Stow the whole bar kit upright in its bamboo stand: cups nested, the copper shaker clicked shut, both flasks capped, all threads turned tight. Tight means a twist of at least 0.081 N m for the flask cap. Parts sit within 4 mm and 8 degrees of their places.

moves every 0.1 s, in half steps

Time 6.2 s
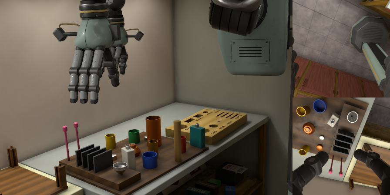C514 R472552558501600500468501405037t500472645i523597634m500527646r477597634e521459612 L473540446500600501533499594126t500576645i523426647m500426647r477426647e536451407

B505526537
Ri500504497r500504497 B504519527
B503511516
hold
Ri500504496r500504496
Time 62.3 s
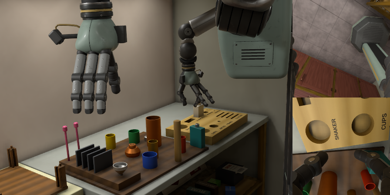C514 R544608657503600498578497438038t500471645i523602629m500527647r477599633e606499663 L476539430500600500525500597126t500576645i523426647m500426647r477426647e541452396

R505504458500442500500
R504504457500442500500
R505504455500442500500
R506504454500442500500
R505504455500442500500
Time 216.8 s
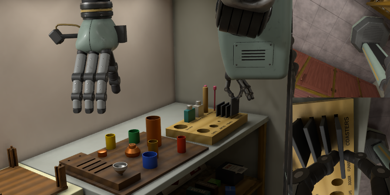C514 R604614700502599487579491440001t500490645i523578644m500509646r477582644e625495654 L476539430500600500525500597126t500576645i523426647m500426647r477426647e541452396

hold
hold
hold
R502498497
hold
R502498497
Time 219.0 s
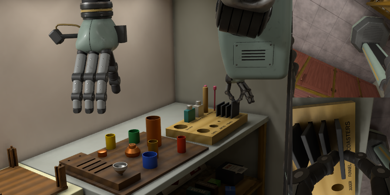C514 R605618701502599487579491440001t500490645i523578644m500509646r477582644e622496656 L476539430500600500525500597126t500576645i523426647m500426647r477426647e541452396

R499506494504498498500
R498506493505498497500
R496506492505500497500
R496506492505500497500
R498506493504500498500
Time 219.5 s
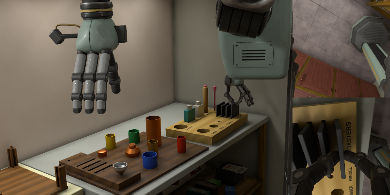C514 R604621699505600492579491440001t500490645i523578644m500509646r477582644e623497656 L476539430500600500525500597126t500576645i523426647m500426647r477426647e541452396

R498508493504500498500
R499508494
R499508494501500498500
R501506496501500498500
hold
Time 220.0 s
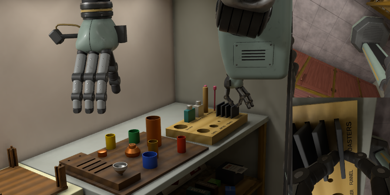C514 R604623699506600493579491440001t500490645i523578644m500509646r477582644e622497656 L476539430500600500525500597126t500576645i523426647m500426647r477426647e541452396

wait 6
Rt500513494r500499500
R501498498500502500500t500506497m500489495
Rt500499500m500500501r500501500
R501498498500502500500m500501500r500501500
R502498497
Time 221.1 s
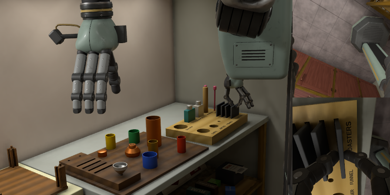C514 R604623699506600493578491439004t500489645i523578644m500511647r477582644e622497656 L476539430500600500525500597126t500576645i523426647m500426647r477426647e541452396

R502496497t500499500m500500499
R502490497t500498500m500501499
R501476498500498500500t500494500i500503499m500505500r500502499
R498460499t500490500i500512494m500509500r500511493
R488440493t500488500i500514492m500511500r500512493
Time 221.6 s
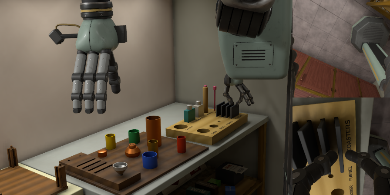C514 R603619699506600493579491439013t500484645i523582643m500515647r477584643e624495655 L476539430500600500525500597126t500576645i523426647m500426647r477426647e541452396

R472428483t500488500i500514492m500512500r500511492
R444444468499502502500t500488500i500513491m500512500r500510492
R418474455499504502500t500488500i500510492m500512500r500509493
R406490451499504502500t500487500i500506495m500512500r500508494e487514510
R405494450498504503500t500488500i500504496m500510500e482522513
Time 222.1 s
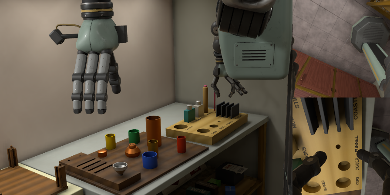C514 R586607690505600493577491437047t500467645i523599633m500532647r477601631e625492654 L476539430500600500525500597126t500576645i523426647m500426647r477426647e541452396

R409494451498504503500t500492500m500507500e478520515
R409492448498506503500e471520518
R410492446498506503500i500503498
R410494443498504503500i500502498
R412494440498506503500i500504497
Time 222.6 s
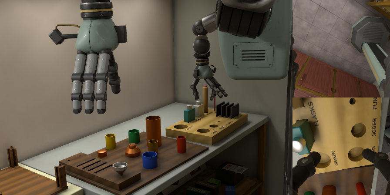C514 R560606675502600491575492434061t500460645i523601631m500539647r477602629e617498658 L476539430500600500525500597126t500576645i523426647m500426647r477426647e541452396

R415494440498506503500i500502498
R415494437498506503500
R416494436496506505500
R418496432498506506500i500502498
R422496431499506504500
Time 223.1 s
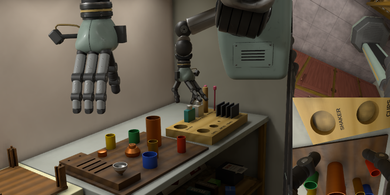C514 R536605658498599488571493430062t500460645i523600631m500539647r477602629e604503663 L476539430500600500525500597126t500576645i523426647m500426647r477426647e541452396

R423496426498506503500
R426496423498508503500
R428496420496508505500
R434498419498506506500i500503497
R436498416499506504500e425520502
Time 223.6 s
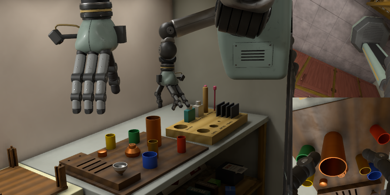C514 R515605637494599487566494425062t500460645i523601631m500539647r477602629e586511666 L476539430500600500525500597126t500576645i523426647m500426647r477426647e541452396

R439498413498506503500
R440500411498506503500
R446504411498506503500
R447506409498506506500
R449510406498506506500
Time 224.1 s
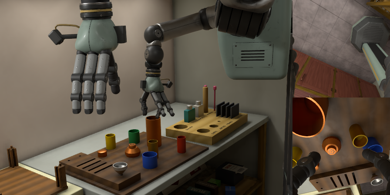C514 R498606613490598486562495421062t500460645i523600631m500539647r477602629e564517663 L476539430500600500525500597126t500576645i523426647m500426647r477426647e541452396

R455516408498506503500e417526472
R457520407498506503500e415526466
R458522405499506504500
R461524405499506504500
R463524405499506504500
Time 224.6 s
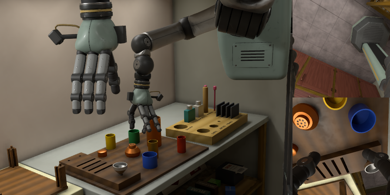C514 R486611587486598485557495418062t500460645i523600631m500539647r477602629e541526653 L476539430500600500525500597126t500576645i523426647m500426647r477426647e542452396

R463524405499504504500
R465524406498504503500
R466524404498504503500
R468524405499504504500
R472526414499504504500e446520429
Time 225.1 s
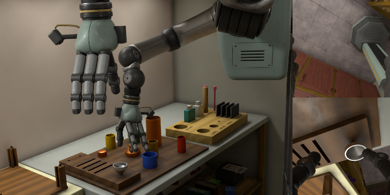C514 R475619560483597485554496416062t500460645i523600631m500539647r477602629e522535634 L476540430500600500525500597126t500576645i523426647m500426647r477426647e542452396

R478526434
R487520459499502502500
R498512480
R501502496
hold
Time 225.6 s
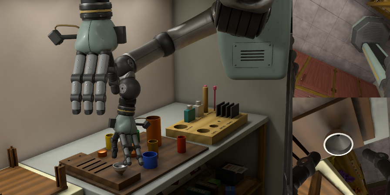C514 R471623549482597485552496415062t500460645i523600631m500539647r477602629e516538625 L476540430500600500525500597126t500576645i523426647m500426647r477426647e542452395

hold
hold
hold
R502498504
hold
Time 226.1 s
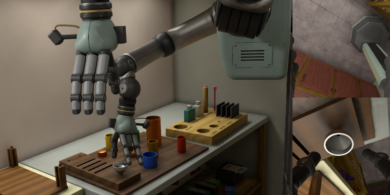C514 R471623550482597485552496415062t500460645i523600631m500539647r477602629e517538625 L476540429500600500525500597126t500576645i523426647m500426647r477426647e542452395

R502500504
hold
R503498502
hold
R503506502
R503524502500500503500
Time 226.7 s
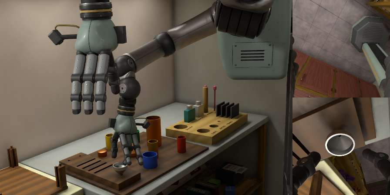C514 R471624550482597484552496415062t500460645i523600631m500539647r477602629e517538626 L476540430500600500525500597126t500576645i523426647m500426647r477426647e542452395

R503532502
R504530501499500502500
R504520501
R503510502
hold
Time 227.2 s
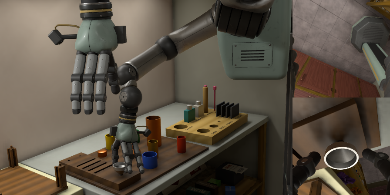C514 R472631550481597484553497415062t500460645i523600631m500539647r477602629e519542625 L476540430500600500525500597126t500576645i523426647m500426647r477426647e542452395

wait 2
Rt500503500i500502498m500497500
Rt500507500m500493500
Rt500510500m500490500
Rt500502500m500497500
Rt500506499i500501499m500491499r500498501
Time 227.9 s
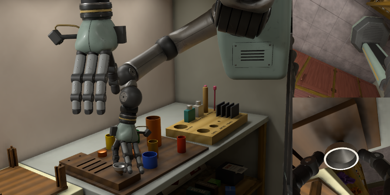C514 R472631550480597484553497415048t500466645i523600632m500532647r477602629e519542625 L476540430500600500525500597126t500576645i523426647m500426647r477426647e542452395

Rt500502500i500503497m500498500r500500499
Rt500501500m500499500r500501499
Rt500505499i500503498m500494499r500501500
Rt500509498i500499501m500487497r500497503
Rt500511497i500495504m500483495r500494505
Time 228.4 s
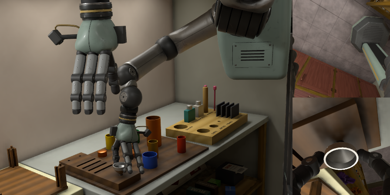C514 R472631550480597484553497415044t500468645i523600632m500529646r477602630e519542625 L476540430500600500525500597126t500576645i523426647m500426647r477426647e542452395

Ri500493505m500484496r500491507
Rt500512498i500493505m500483496r500493505
Ri500493505r500496503
Ri500493504r500499501
Ri500493504
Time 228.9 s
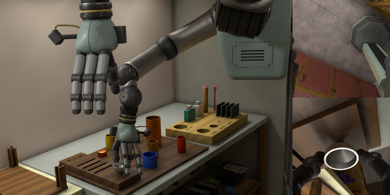C514 R472631550480597484553497415043t500469645i523590639m500529646r477588641e519542625 L476540430500600500525500597126t500576645i523426647m500426647r477426647e542452395

R503486500i500494503
R503468502i500493503
R503444505
R507418511i500494503
R511414534e501450534
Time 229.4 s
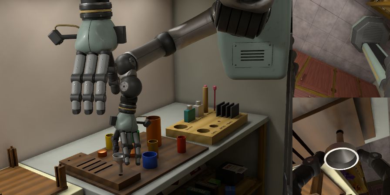C514 R472619551480597484553497415043t500469645i523580644m500529646r477589640e518536628 L476540430500600500525500597126t500576645i523426647m500426647r477426647e542452395

R521436570e521436560
R531456593e544444573
R533464603500500500500e563460575
R534470601e572470570
R536470600e577470564
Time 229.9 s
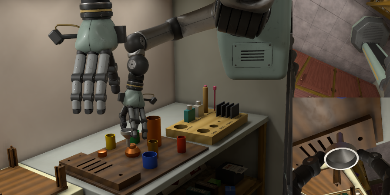C514 R479607574480597484552497415043t500469645i523578645m500529646r477589640e531523647 L476539430500600500525500597126t500576645i523426647m500426647r477426647e542452395

R537470598
R540472598
R543472598
R545472594
R549472593
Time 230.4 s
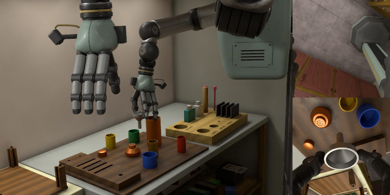C514 R490599601480597484552497415043t500469645i523578645m500529646r477589640e557516661 L476539430500600500525500597126t500576645i523426647m500426647r477426647e542452395

R553474591
R556478590503500500500
R560482589
R565490585
R569496583
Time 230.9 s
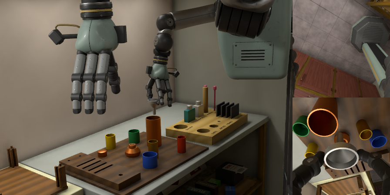C514 R506594626480597485553498415043t500469645i523578645m500529646r477589640e585508666 L476539430500600500525500597126t500576645i523426647m500426647r477426647e541452395

R572502580
R574510577
R577518574
R579522568
R583526566e567482477
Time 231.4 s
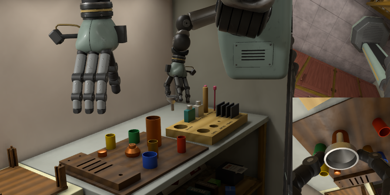C514 R526597647480597485553498415043t500469645i523578645m500529646r477589640e609501662 L476539430500600500525500597126t500576645i523426647m500426647r477426647e541452395

R584526562
R585526560
R589526558
R589526555
R590528554
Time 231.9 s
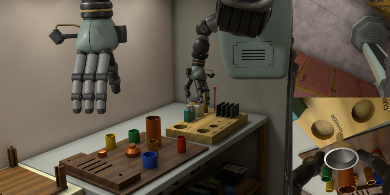C514 R550605664480597485553498415043t500469645i523578645m500529646r477589640e624495655 L476539430500600500525500597126t500576645i523426647m500426647r477426647e541452396

R590528551e528490481
R590528551e526492483
R591528549e518492487
R588530547e512494492
R574530538e505500497
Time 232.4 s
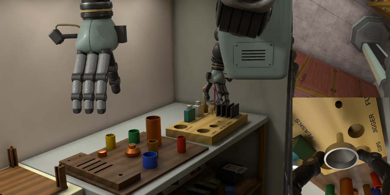C514 R574613678480597485553498415043t500469645i523578645m500529646r477589640e630493651 L476539430500600500525500597126t500576645i523426647m500426647r477426647e541452396

R551530525
R527522511
R510510503501500498500
hold
hold
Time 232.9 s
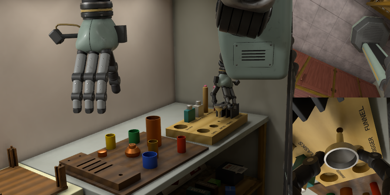C514 R581618682481597485553498415043t500469645i523578645m500529646r477589640e629494651 L476539430500600500525500597126t500576645i523426647m500426647r477426647e541452396

R501498498
R501506498499500502500
R501518498496500502500
R501520498496500502500
hold
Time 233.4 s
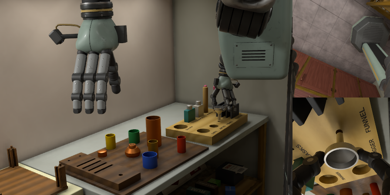C514 R581621682480596483553496415043t500469645i523578645m500529646r477589640e627495653 L476539430500600500525500597126t500576645i523426647m500426647r477426647e541452396

hold
hold
hold
R501498498
hold
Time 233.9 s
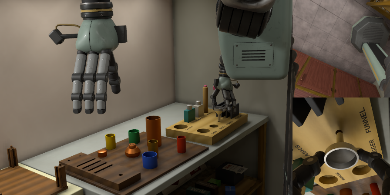C514 R581622682480596483553496415043t500469645i523578645m500529646r477589640e627495653 L476539430500600500525500597126t500576645i523426647m500426647r477426647e541452396

R500500497
hold
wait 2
R501500498
R503504500
R503506500
